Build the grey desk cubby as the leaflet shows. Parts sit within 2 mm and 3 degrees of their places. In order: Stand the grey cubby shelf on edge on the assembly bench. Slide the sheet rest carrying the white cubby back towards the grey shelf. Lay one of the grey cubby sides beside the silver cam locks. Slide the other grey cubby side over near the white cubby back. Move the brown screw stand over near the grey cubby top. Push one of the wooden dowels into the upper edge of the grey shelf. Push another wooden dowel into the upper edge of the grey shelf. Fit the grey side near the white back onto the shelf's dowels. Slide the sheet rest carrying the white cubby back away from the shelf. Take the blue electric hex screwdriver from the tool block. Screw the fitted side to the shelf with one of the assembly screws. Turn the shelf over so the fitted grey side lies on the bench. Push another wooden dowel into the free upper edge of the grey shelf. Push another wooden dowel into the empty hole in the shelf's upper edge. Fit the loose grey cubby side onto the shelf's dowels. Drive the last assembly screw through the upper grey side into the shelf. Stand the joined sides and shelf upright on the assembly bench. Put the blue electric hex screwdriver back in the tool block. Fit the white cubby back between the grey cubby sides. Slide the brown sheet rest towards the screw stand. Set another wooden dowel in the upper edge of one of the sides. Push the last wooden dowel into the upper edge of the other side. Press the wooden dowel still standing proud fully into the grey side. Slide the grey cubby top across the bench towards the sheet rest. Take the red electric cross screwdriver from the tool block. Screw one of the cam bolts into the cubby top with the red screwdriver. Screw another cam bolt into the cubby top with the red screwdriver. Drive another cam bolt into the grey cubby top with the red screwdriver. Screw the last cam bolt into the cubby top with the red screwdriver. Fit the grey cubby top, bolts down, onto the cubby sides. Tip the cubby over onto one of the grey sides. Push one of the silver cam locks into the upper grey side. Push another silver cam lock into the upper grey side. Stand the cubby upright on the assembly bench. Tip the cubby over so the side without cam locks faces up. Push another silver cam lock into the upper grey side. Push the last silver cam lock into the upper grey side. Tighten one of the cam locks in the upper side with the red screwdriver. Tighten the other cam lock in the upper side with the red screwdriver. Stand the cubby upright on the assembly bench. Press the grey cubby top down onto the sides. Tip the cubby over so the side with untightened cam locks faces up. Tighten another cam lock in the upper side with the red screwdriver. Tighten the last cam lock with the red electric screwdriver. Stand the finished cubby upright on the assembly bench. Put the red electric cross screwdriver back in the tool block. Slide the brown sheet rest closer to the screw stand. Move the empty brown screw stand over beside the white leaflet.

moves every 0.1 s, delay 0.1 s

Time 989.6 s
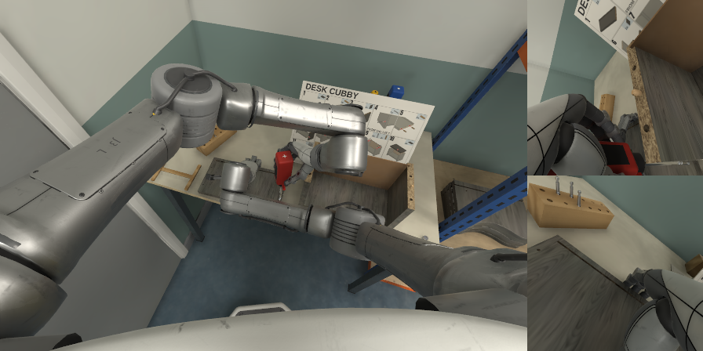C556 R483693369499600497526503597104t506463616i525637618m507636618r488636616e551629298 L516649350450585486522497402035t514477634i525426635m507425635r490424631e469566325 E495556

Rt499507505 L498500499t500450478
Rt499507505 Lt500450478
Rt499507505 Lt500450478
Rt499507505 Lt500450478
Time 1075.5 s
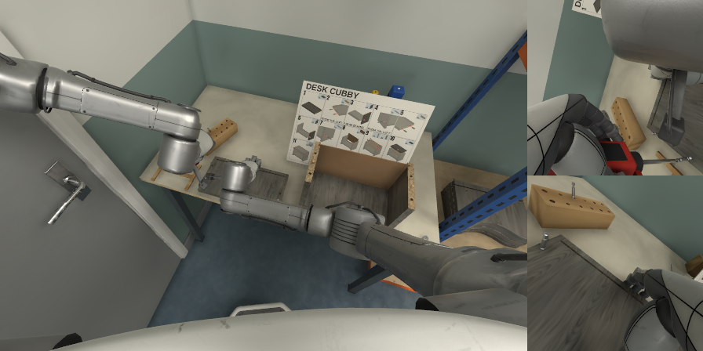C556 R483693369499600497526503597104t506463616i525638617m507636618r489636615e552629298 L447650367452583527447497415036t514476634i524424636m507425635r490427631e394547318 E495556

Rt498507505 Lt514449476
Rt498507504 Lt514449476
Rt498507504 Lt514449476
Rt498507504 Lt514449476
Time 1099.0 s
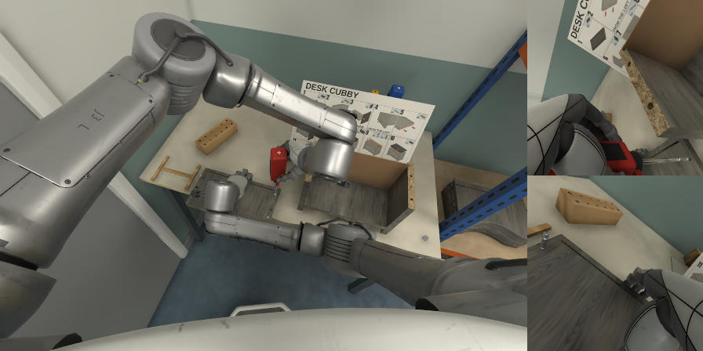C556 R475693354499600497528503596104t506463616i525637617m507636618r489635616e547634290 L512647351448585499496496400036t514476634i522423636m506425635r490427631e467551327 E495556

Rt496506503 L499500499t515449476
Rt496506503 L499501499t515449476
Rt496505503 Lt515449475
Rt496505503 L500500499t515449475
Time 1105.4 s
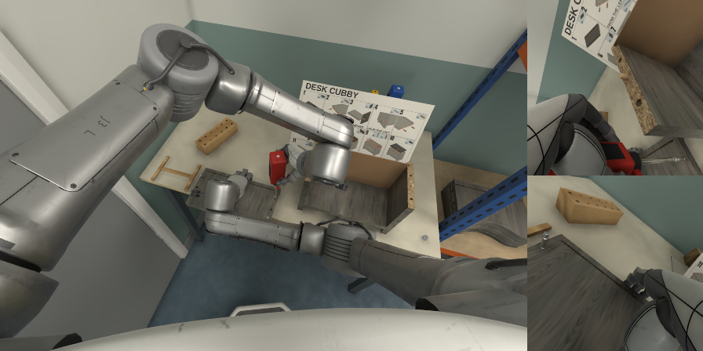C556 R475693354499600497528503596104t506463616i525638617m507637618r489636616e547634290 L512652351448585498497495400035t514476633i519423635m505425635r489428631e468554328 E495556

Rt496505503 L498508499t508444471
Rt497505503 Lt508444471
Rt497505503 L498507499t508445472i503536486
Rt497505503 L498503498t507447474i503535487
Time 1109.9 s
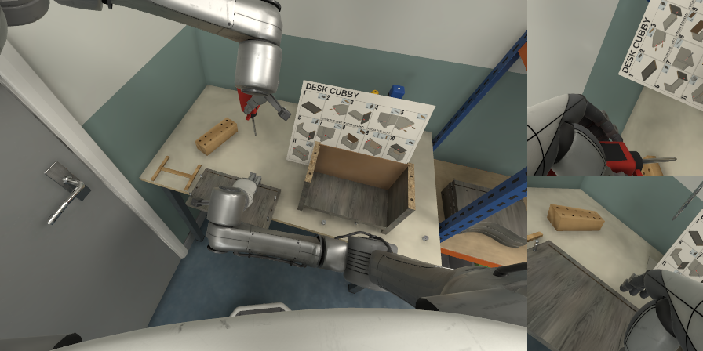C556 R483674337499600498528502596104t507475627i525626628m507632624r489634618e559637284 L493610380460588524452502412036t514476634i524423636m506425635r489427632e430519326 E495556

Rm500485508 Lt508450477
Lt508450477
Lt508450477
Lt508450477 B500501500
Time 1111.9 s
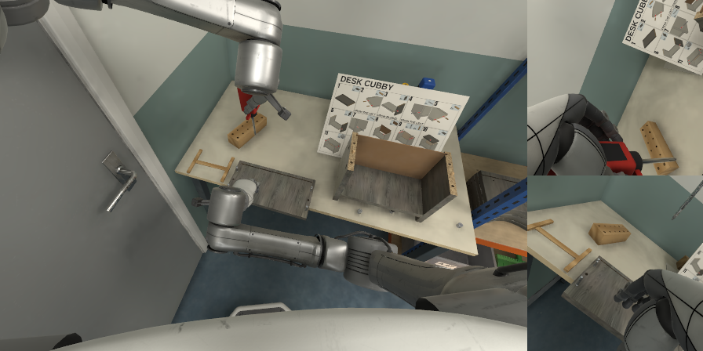C556 R484674337500600498528502596104t509490633i525613635m507613635r489614631e559637284 L493610380460588524452502412036t514476634i524423636m506425635r489427631e430519326 E495556

R501499499 Lt508450477
Lt508450477
Lt508450477
Lt508450477
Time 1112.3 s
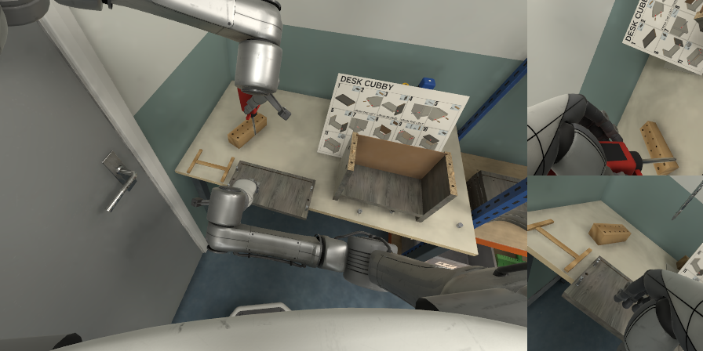C556 R483674337499600498528502596104t509490633i525613635m507613635r489614631e558637283 L493610380460588524452502412036t514476634i524423636m506425635r489427631e429519326 E495556

R500500498500498499500 Lt508450477
R501502496499495496500e499500500 Lt508450477
R503504494499491493500e499501499 Lt508450477
R504506491498487489500e499501498 Lt508450477
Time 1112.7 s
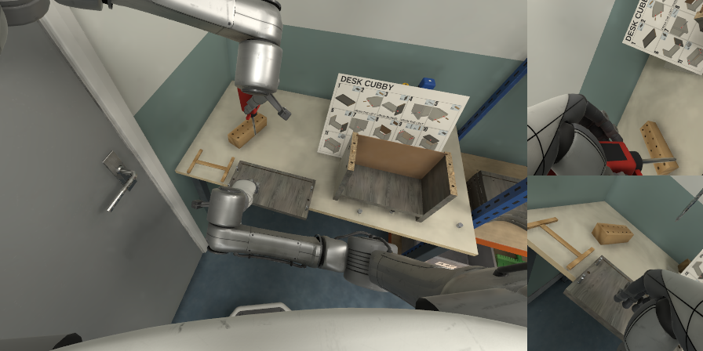C556 R484675337503600497523502597104t509490633i525613635m507613635r489614631e559637283 L493610380460588524452502412036t514476634i524423636m506425635r489427631e430519326 E495556

R505508489498483486500e499501498 Lt508450477
R506509488497480483500e498501496 Lt508450477m500513495
R508510487496476480500e498502496 Lt508450477
R509510485495473477500e498502495 Lt508450477
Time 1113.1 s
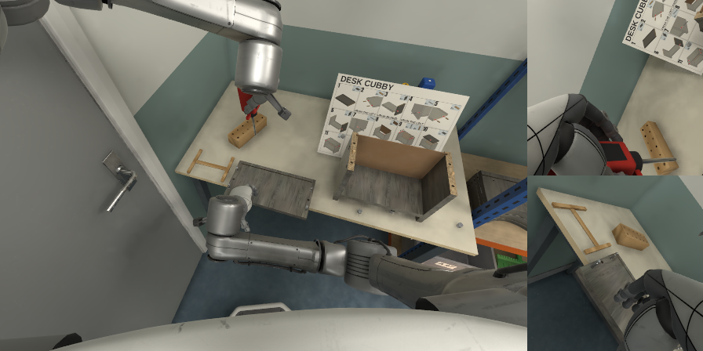C556 R487678333525597498498503600104t509490633i525613635m507613635r489614631e559638282 L493610380460588524452502412036t514476634i524424636m506425635r489427631e430519326 E495556

R510511484495470474500e498502495 Lt508450477
R511510485494468472500e498502494 Lt508450477
R511509485493466470500e498503493 Lt508450477
R511508486493465468500e498503493 Lt508450477
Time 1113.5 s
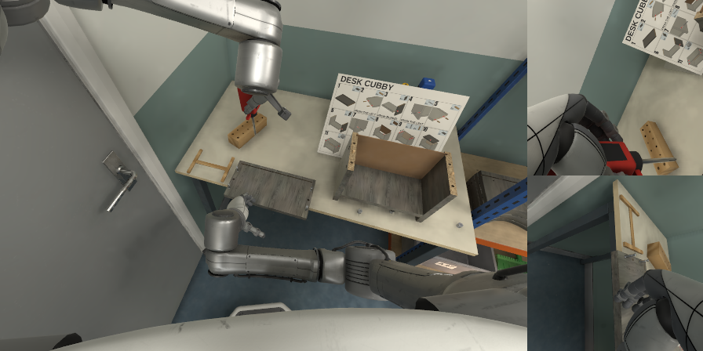C556 R493682327558581510460519590104t509490633i525613635m507613635r489614631e558639279 L493610380460588524452502412036t514476634i524424636m506425635r489427631e430519326 E495556

R511506487493464467500e499503493 Lt508450477
R510504488492464466500e499503493 Lt508450477
R508502489492465466500e498503492 Lt508450477
R505501490492466466500e498502492 Lt508450477
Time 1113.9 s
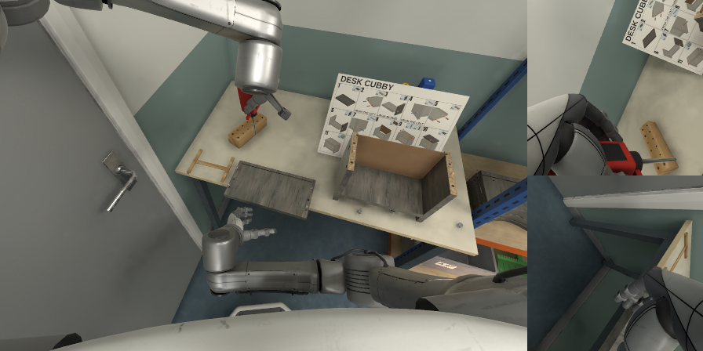C556 R498683324578549539438552558104t509490633i525613635m507613635r489614631e558641276 L493610380460588524452502412036t514476634i524424636m506425635r489427631e430519326 E495556

R503501491492467466500e498502493 Lt508450477
R501500492492468467500e498502493 Lt508450477
R500500492493470468500e499503493 Lt508450477
R498499492494473471500e498502494 Lt508450477
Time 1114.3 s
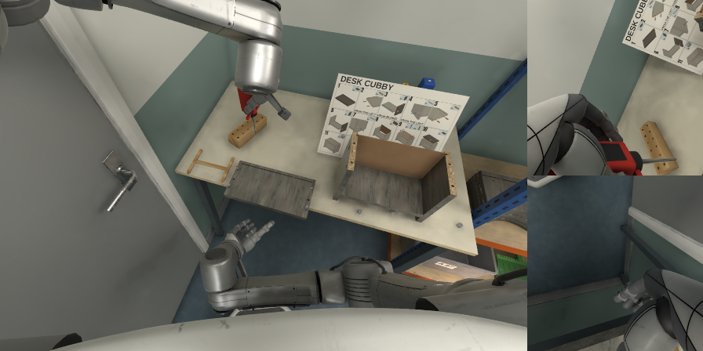C556 R498683322568519571452584523104t509490633i525613635m507613635r489614631e558642272 L493610380460588524452502412036t514476634i524424636m506425635r489427631e430519326 E495556

R496499493494476473500e498502495 Lt508450477
R495499494495479475500e498501496 Lt508450477r500507498
R495500494496482479500e498501496 Lt508450477
R496500494497485483500e499501496 Lt508450477
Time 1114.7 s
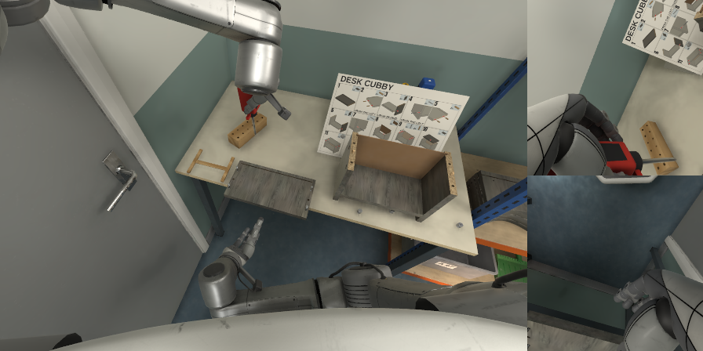C556 R496682320545504589482598505104t509490633i525613635m507613635r489614631e557643270 L493610380460588524452502412036t514476634i524424636m506425635r489427631e430519327 E495556

R496500495497488487500e500501497 Lt508450477
R497499496498492490500e499500499 Lt508450477
R499499498499496495500e499500500 Lt508450477
Lt508450477
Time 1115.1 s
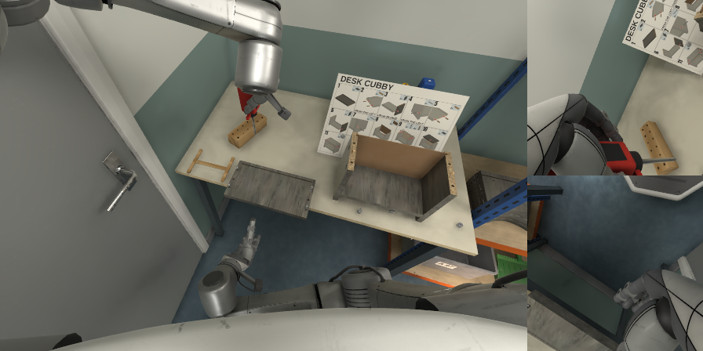C556 R494682319531500595499600500104t509490633i525613635m507613635r489614631e557643268 L493610380460588524452502412036t514476634i524424636m506425635r489427631e430519327 E495556

R500500499500500500500 Lt508450477
Lt508450477
Lt508450477
R501500501t501504501i500496501m500498500r500497500 Lt508450477
R503505508t501507501i500492501m500494500r500494500 Lt508450477
R506509515t502510500i500490500m500491500r500491500 Lt508450477
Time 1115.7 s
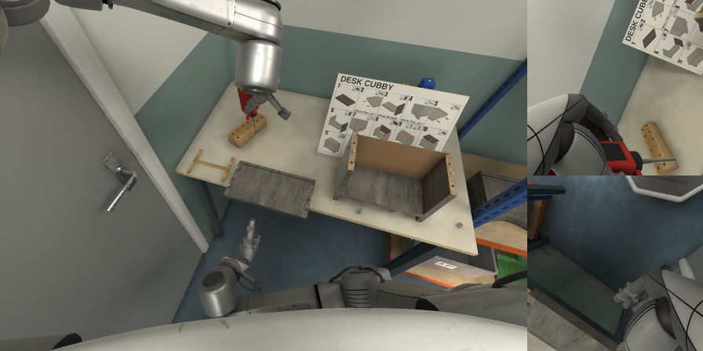C556 R494682319530500595500600500104t509491633i525612635m506613635r489613631e557643268 L493610380460588524452502412036t514476634i524424636m506425635r489427631e430519327 E495556

R507511518t502510500i500490500m500489500r500490500 Lt508450476
R506511519t502510500i500490500m500489500r500489500 Lt508450476
R506512519t502510500i500490500m500489500r500489500 Lt508450477
R506511518t502510500i500489500m500489500r500489500 Lt508450477
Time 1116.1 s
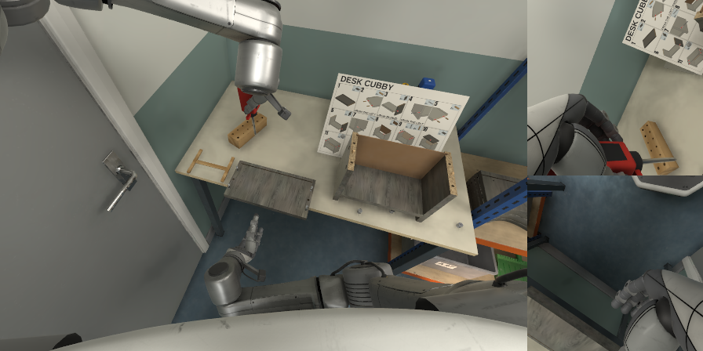C556 R496687326531500595500600500079t511504634i525598636m506600635r489601631e558642271 L493610380460588524452502412036t514476634i524424636m506425635r489427631e430519326 E495556

R507510518500499500500t502510500i500489500m500489500r500489500 Lt508450477
R507509520t502510500i500489500m500489500r500489500 Lt508450477
R507507520t501508500i500495500m500495500r500495500 Lt508450476i498530489
R507504521t500502500i500496500m500495500r500495500 Lt508450476
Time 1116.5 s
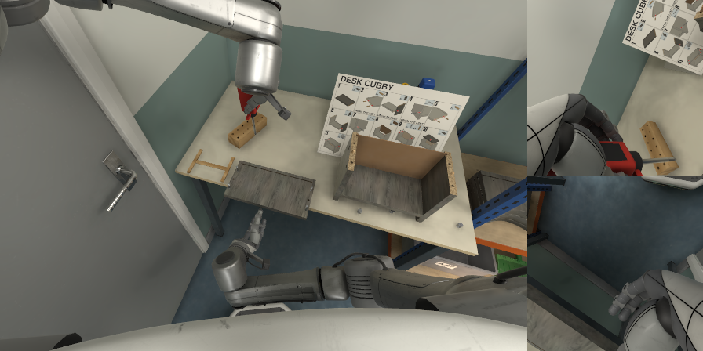C556 R498691335530500595500600500053t513516634i525584636m506586635r489587631e559641275 L493610380460588524452502412036t514476634i524424636m506425635r489427631e430519327 E495556

R507501521t500502500m500497500 Lt508450477
R507500521t500504500i499495500 Lt508450477
R507499519t500501500i500499500 Lt508450477
R506499517t500503500i500498500m500499500 Lt508450476
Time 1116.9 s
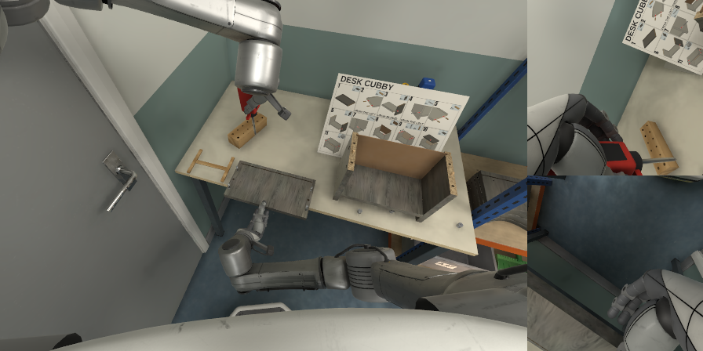C556 R501693344530500595500600500044t514520634i525580636m506581635r489582631e560639279 L493610380460588524452502412036t514476634i523423636m506425635r489427631e430519326 E495556

R505499514t500499500i500502500 Lt508450476
R504499510 Lt508450476
R502499505 Lt508450477
Lt508450477
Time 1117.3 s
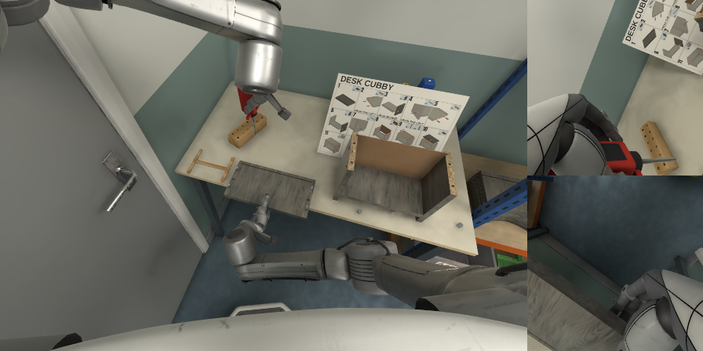C556 R503693350530500595500600500043t514521634i525580636m506581635r489582631e561638282 L493610380460588524452502412036t514476634i523423636m506425635r489427631e430519326 E495556

Lt508450476
Lt508450476
R500499499 Lt508450477
Ri500499500 Lt508450477
Rt501504500i500495500m500496500r500497500 Lt508450477
Rt501505500i500494500m500495500r500495500 Lt508450476
Ri500494500m500495500 Lt508450476
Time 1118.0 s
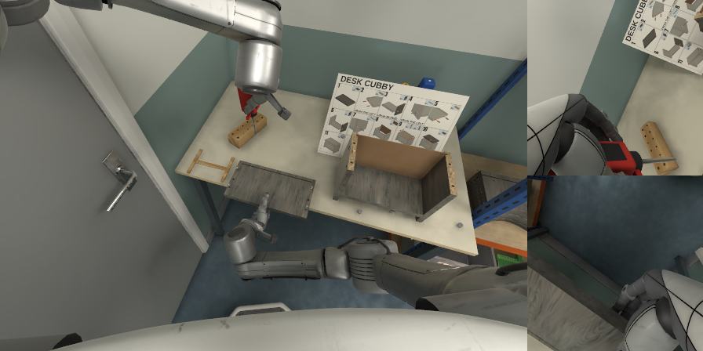C556 R503693351530500595500600500042t514521634i525579636m506580635r489581631e561638282 L493610380460588524452502412036t514476634i523423636m506425635r489427631e430519326 E495556

Rt501504500i500494500m500495500r500495500 Lt508450477
Rt501504500i500494500m500495500r500496500 Lt508450477
Ri500494500m500495500r500496500 Lt508450477
Rt501504500i500494500m500495500r500496500 Lt508450477
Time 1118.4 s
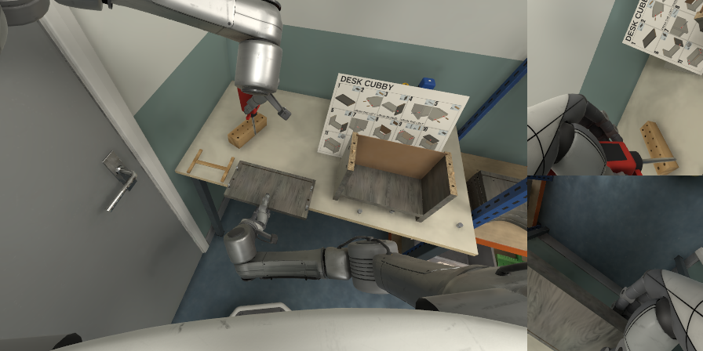C556 R503693351530500595500600500028t515527634i525571636m506573635r489575631e561638282 L493610380460588524452502412036t514476634i523423636m506425635r489427631e430519326 E495556

Rt501504500i500494500m500495500r499496500 Lt508450477
Ri500494500m500495500r499496500 Lt508450477
Rt501504500i500494499m500495500r500496500 Lt508450477
Rt501504500i500499499m500495500r500496500 Lt508450477
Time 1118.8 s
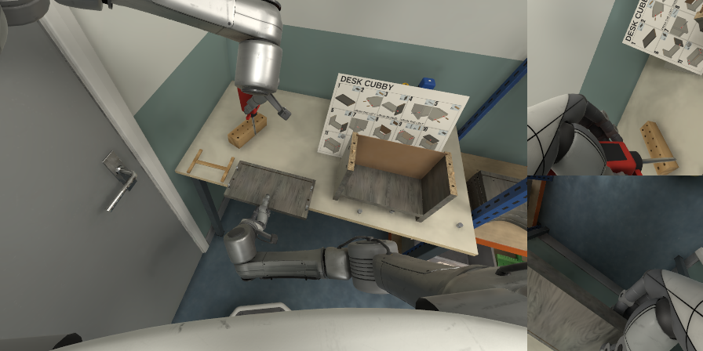C556 R503693351530500595500600500018t515532634i525565636m506567635r488570631e561638282 L493610380460588524452502412036t514476634i523423636m506425635r489427631e430519326 E495556

Rt501504500m500495500r500496500 Lt508450477
Rt501513496i498489497m500496498r500494500 Lt508450477
Rt504535484i496476490m500490494r500491500 Lt508450477
Rt508551468i494466482m499483490r500487497 Lt508450477
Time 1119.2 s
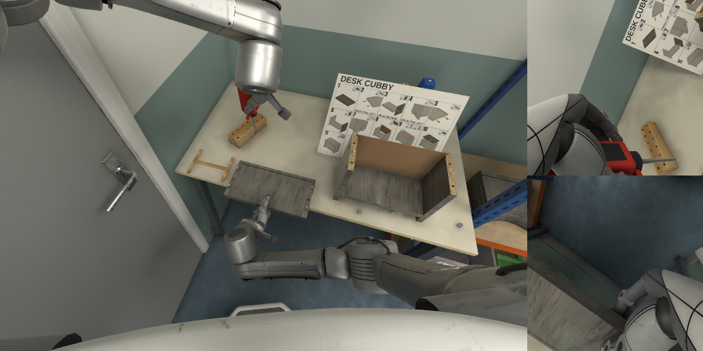C556 R503693351530500595500600500014t516534634i525564636m506564636r488565631e561638282 L493610380460588524452502412036t514476634i523423636m506425635r489427631e430519326 E495556

Rt509554464i496464479m499482490r500490496 Lt508450477
Rt508554464i498464479r501488495 Lt508450477
Rt508553465i495464480m499482491 Lt508450477
Rt508553465r500489495 Lt508450477
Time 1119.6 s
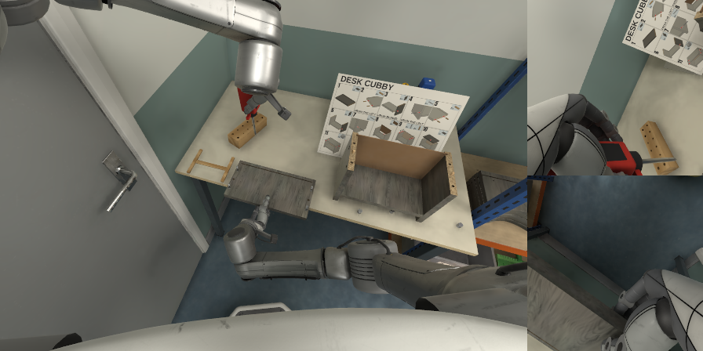C556 R503693351530500595500600500011t516536634i524563636m507563635r488563632e561638282 L493610380460588524452502412036t514476634i523423636m506425635r489427631e430519326 E495556

Rt508553465 Lt508450477
Rt508553465 Lt508450477
R500494499502500499500t508553465 Lt508450477
R500487499505500499500t508553465 Lt508450477
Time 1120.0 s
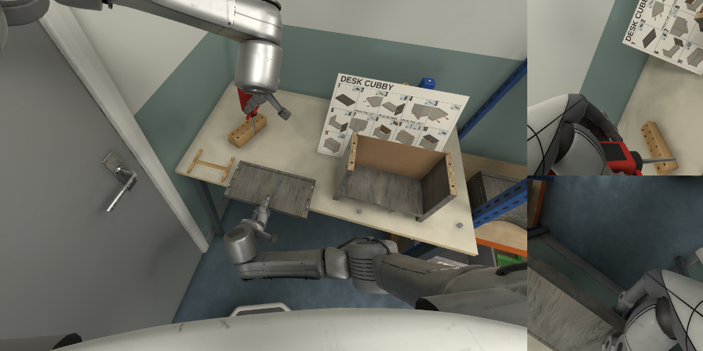C556 R503693351530500595500600500011t516536634i524562636m503563635r488563632e561638282 L493610380460588524452502412036t514476634i523423636m506425635r489427631e430519326 E495556

R500482499507500499500t508553465 Lt508450477
R500481499507500498500t508553464 Lt508450477
R500484499506500498500t508554464r501491496 Lt508450477
Rt507554464 Lt508450477
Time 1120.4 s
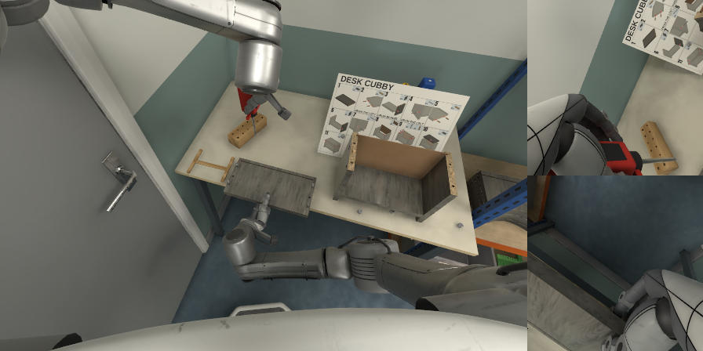C556 R503687350530493595502600507011t516535634i524562636m503563635r488562631e562638282 L493610380460588524452502412036t514476634i523423636m506425635r489427631e430519326 E495556

Rt507554464 Lt508450477
Rt507554464 Lt508450477i499530490
Rt507554464 Lt508450477
Rt507554464 Lt508450477
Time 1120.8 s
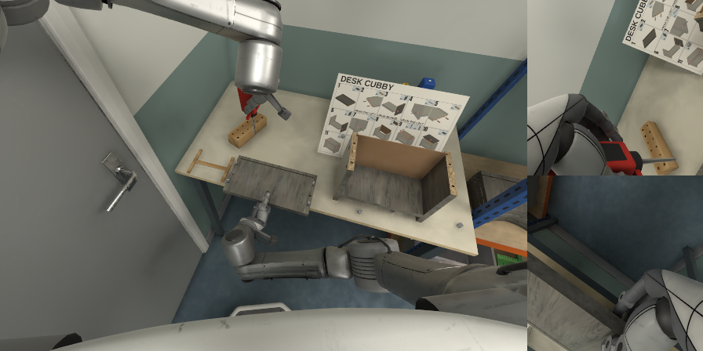C556 R503685350530491595503600509011t516535634i524562636m503563635r489562631e562638283 L493610380460588524452502412036t514476634i524424636m506425635r489427631e430519326 E495556

Rt507554464 Lt508450477
R499497499t507554464 Lt508450477
Rt507554464 Lt508450477
Rt507553464 Lt508450477
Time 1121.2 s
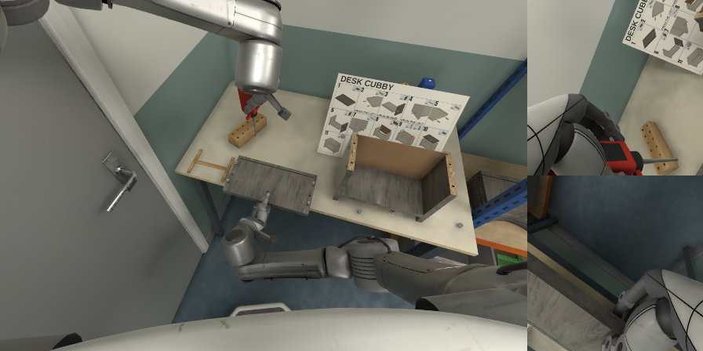C556 R503685350530491595503600509011t516535634i524562636m503563635r489562631e562638283 L493610380460588524452502412036t514476634i527424636m507425635r489426631e430519326 E495556

Rt506553464 Lt508450477
Rt506553464 Lt508450476
R501495498502500500500t506553465 Lt508450476
R502482495502500502500t506553465 Lt509450476
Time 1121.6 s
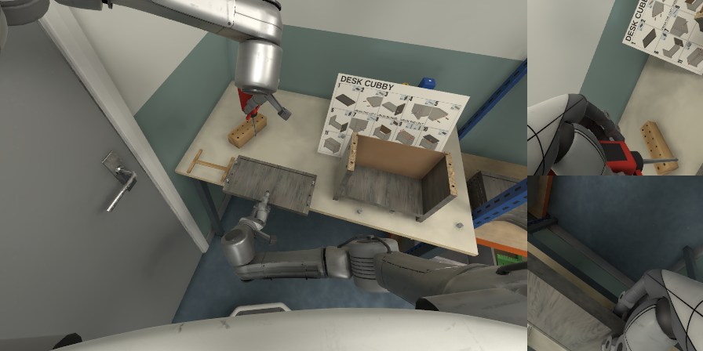C556 R503685350530491595503600509011t516535634i524562636m503563635r489562631e562638283 L493610380460588524452502412036t514476634i527424636m507425635r489426631e430519326 E495556

R504470489501499505500t506553465e519497503 Lt509450476
R508466480501497511500t506553465e531498498 Lt509450476
R511470472502496516500t506553465e539499491 Lt509450476
R514473468502496518500t506553465 Lt509450476
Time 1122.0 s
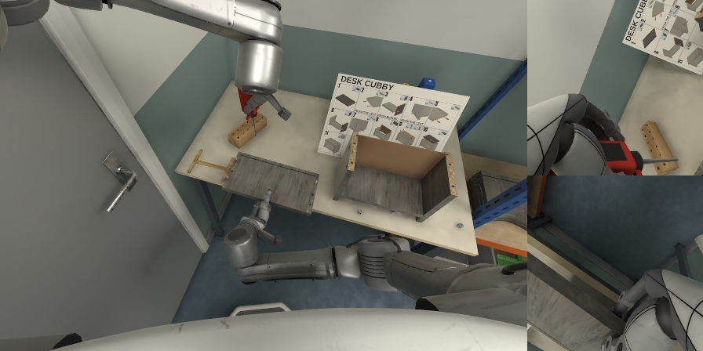C556 R505676346528494596494599508011t516535634i524562636m503562635r489562631e570637282 L493610380460588524452502412036t514476634i527424636m507425635r489426631e430519326 E495556

R513473468502496518500t505553465 Lt509450476
R513474468502496519500t505553465r500490496 Lt509450476
R513474469502496519500t505553465m503482491 Lt509449476
R513474468502496518500t505553465
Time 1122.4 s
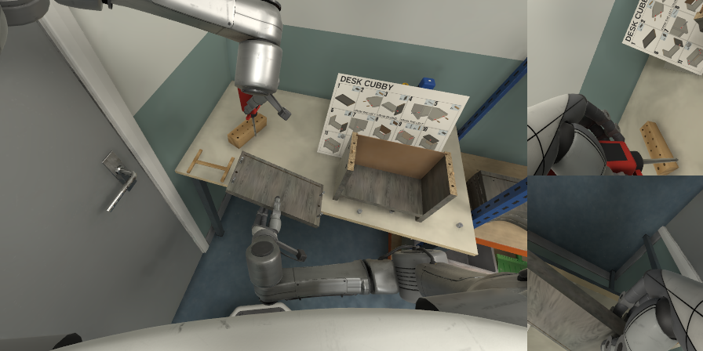C556 R510666334523501597467594507011t516535634i524562636m503562635r489562631e586637276 L493610380460588524452502412036t514476634i527424636m507425635r489426631e429519326 E495556

R512474469502496518500t505553465m501483492
R512475471502496518500t505554465i494466481m496487495r500489495
R513476477503497519500t505554464i494467481
R513478486504498519500t505554464m497486493
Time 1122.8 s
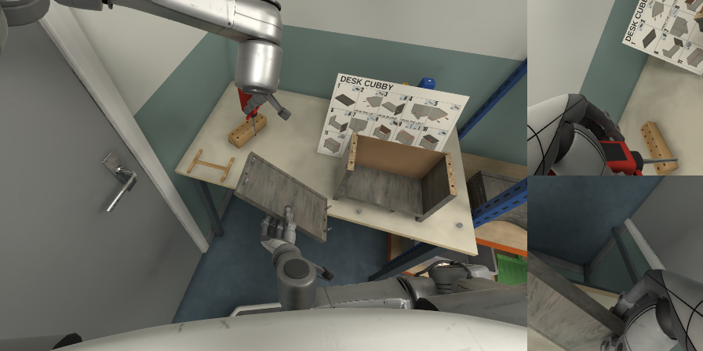C556 R515656322517507598443582504011t516535634i525561636m509563635r488563632e602633268 L493610380460588524452502412036t514476634i527424636m507425635r489426631e429519326 E495556

R513480495504499519500t505554465m498485492
R512482505504500518500t505554465e529481499
R512484513504501518500t505554465
R512486518505502518500t505554465m500484492
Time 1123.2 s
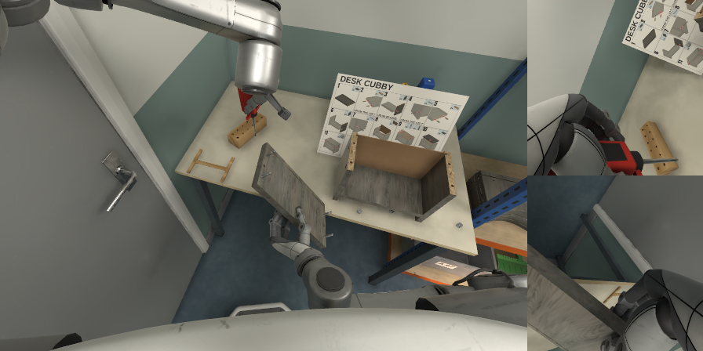C556 R520648319513508599422563505011t516535634i525561636m506563635r488563632e615626263 L493610381460588524452502412036t514476634i527424636m507425635r489426631e429519327 E495556

R513486520505502519500t505554465
R513486520505502519500t505554465r501489495
R513486520505502519500t505554464m498485492
R512486520505502518500t505554464
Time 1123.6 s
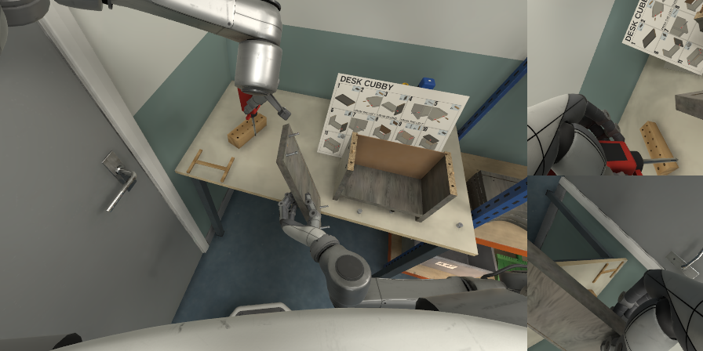C556 R526643328514507599409539510011t516535634i525561636m508563635r488563632e624619262 L493610380460588524452502412036t514476634i527424636m507425635r489426631e429519326 E495556

R512485520505502518500t505554464
R512486520505502518500t505554465e510489502 Li495531489r500508497
R512486520505502519500t505554465
R512485520505502519500t505554465
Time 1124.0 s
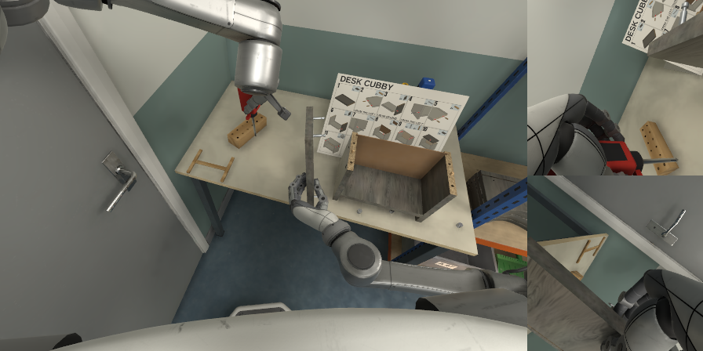C556 R531638337515507599402513514011t516535634i525561636m506563635r489563632e629615261 L493610380460588524452502412036t514476634i526424636m507425635r489426631e429519326 E495556

R512485520504502519500t505554465
R512485520504502519500t505554465m500484492
R512485520505502518500t505554465
R512485520505503518500t505554465m499485492r500488494
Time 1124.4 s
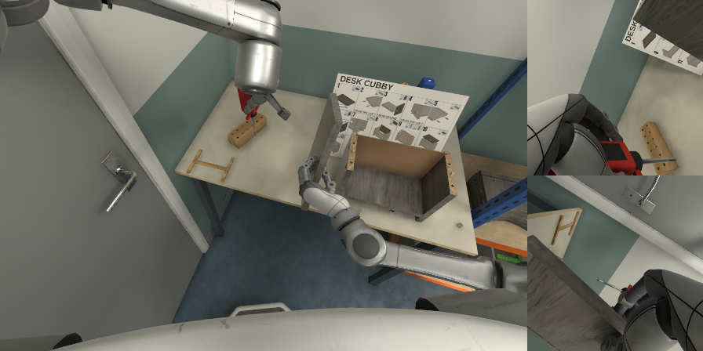C556 R536633346516507598403485517011t516535634i525561636m507563635r489563632e631611262 L493610380460588524452502412036t514476634i524423636m506425635r489427631e429519326 E495556

R512485520505503519500t505554465i494467482m497486493 L500499497500501500500
R512485520504502519500t505554465 L502503493500505500500
R513485519505502519500t505554465m498485492 L505507488500511500500
R515486517505502519500t505553465i494467481m499484491 L508511483500515500500
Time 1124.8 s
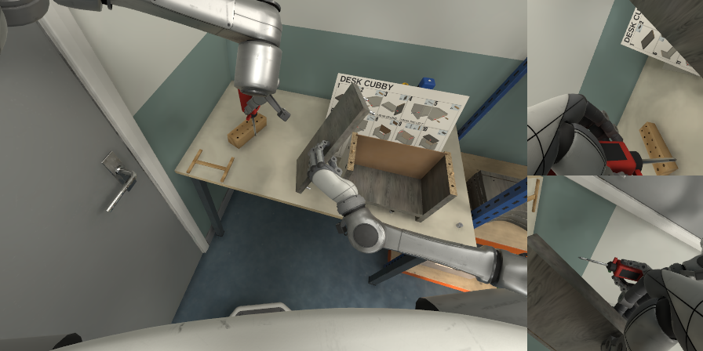C556 R542628354518507598411459519011t516535634i525562636m507563636r488563631e631610265 L493611380460588525450501414036t514476634i524423636m506425635r489427631e429519326 E495556

R517488512505502518500t504553465i494466481 L510512481500517500500
R522490507506503518500t504553465 L511514480500518500500
R527492501507503518500t504553466e504496498 L511514481500518500500
R532494494508502518500t504553466e507494494 L510514481500518499500
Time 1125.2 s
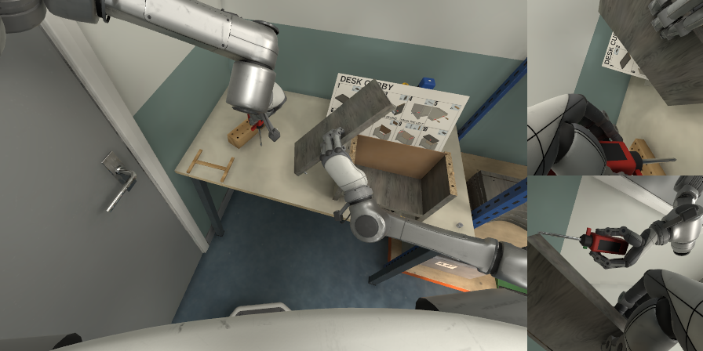C556 R550623361519507598426435519011t516535633i525562636m507563635r488563631e632610266 L498617373467588533431501428036t514476634i524423636m506425635r489427631e427521326 E495556

R535495490509502517500t504553466e508494491 L510513481500518499500
R537497488509502517500t504553466 L510514481500518500500
R538497487509503517500t504553466 L510514481500518500500
R538497487509503518500t504553466 L510514481500518500500
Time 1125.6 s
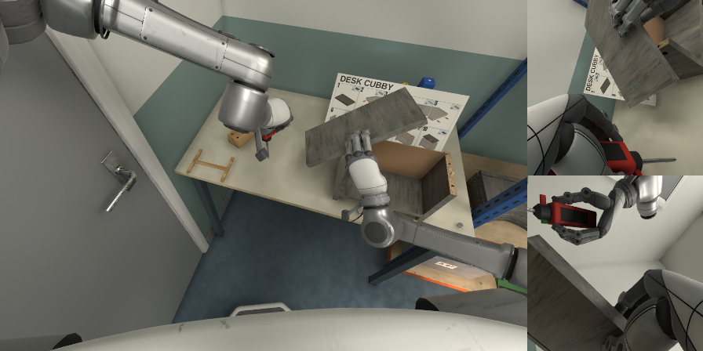C556 R564622358520502598446417513011t516535633i525562636m507563635r488563631e635607262 L503623367477588541415501448036t514476634i524423636m506425635r489427631e424525327 E495556

R538498487509503517500t504553466 L509513482500517499500
R537498487509503517500t504553466 L508511485500515499500
R537497487509503517500t504553466 L506509487500512500500
R537497487509503517500t504553466 L504506490500510500500
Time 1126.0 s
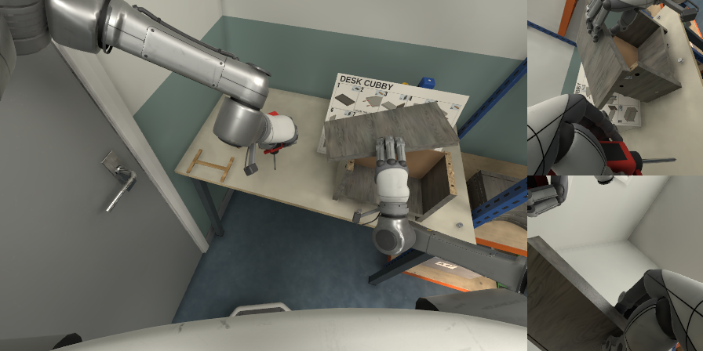C556 R580621353523497597469405504011t516535633i525562636m507563635r488562631e637606255 L508629361488588545405502470036t514476634i524423636m506425635r489427631e423528328 E495556

R536499488509503517500t504553466r501489495 L503504492500507500500
R529507490507502514500t504553466 L501501495
R521514492505502510500t504553466 L500499497500501500500
R510518495503502505500t504553466r500489495 L499498498
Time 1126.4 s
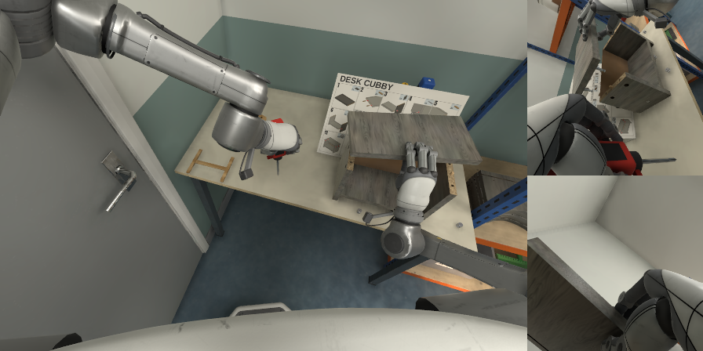C556 R595622349526493596492400495011t516535633i525562636m507563635r489562631e637607250 L510632358492588546402502480036t514476634i524423636m506425635r489427631e424529328 E495556

R503517498t504553466
R499510499t504553466
Rt504553466 Lt511449476i498531489r500507498
Rt504553466
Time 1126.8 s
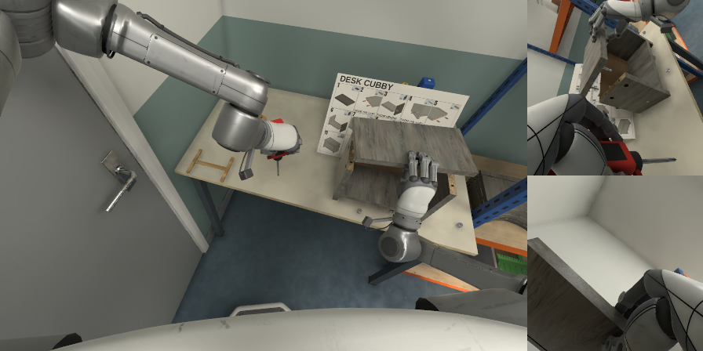C556 R598629348528492596496400493011t516535633i525562636m507563635r489563631e634611249 L510632358492588546402501480036t514476634i524423636m506425635r489427631e424529328 E495556

Rt504553466
Rt504553466
Rt503553466
Rt503553466 L498498499
R498497498t503553466
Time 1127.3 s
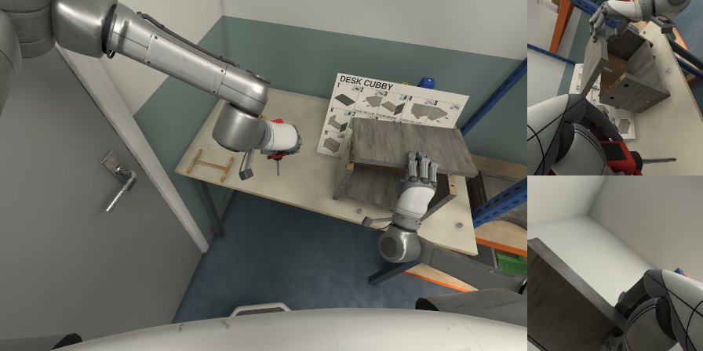C556 R598629348528493596496400494011t516535633i525562636m507563635r489562631e634611249 L510632358492588546402501480036t514476634i524423636m506425635r489427631e424529328 E495556

Rt503553466
Rt503553466
Rt503553466
Rt503553466
Rt503553466
R498501500502503500500t503553466
